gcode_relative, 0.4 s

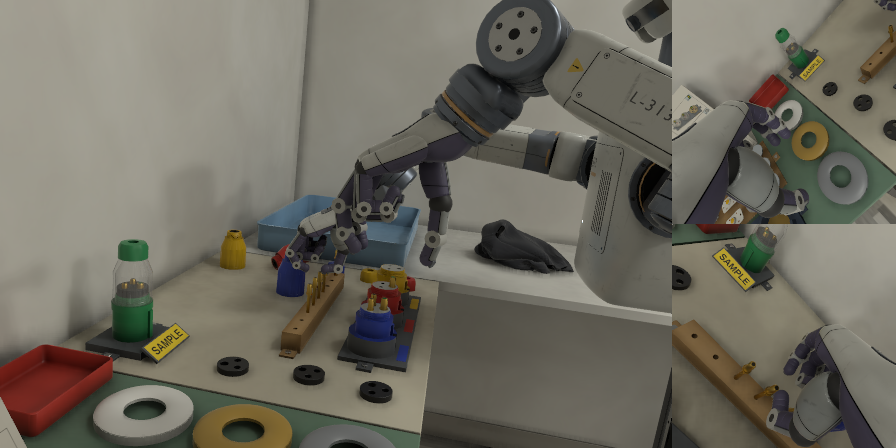R 573 9 868, 6 1 -100, 97 24 6, 9, tips 17 30 106, 18 64 108, 6 43 74, -10 40 66, -22 39 60. L 415 386 1034, 0 0 -100, -97 26 0, 60, tips 15 -9 125, 24 -84 126, 6 -84 126, -10 -40 66, -22 -39 59. Camera 374 938 1171, 17 -96 -21, -98 -20 9

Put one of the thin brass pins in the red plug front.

T1 G91 G1 X0.0 Y0.1 Z-21.0 A0.0 B0.1 C0.5 S1.8
T1 M100 (thumb) 0.0 5.1 0.0
T1 M100 (index) 1.1 -5.5 0.6
T2 G91 G1 X0.0 Y0.0 Z0.0 A0.0 B0.0 C0.0 S59.5
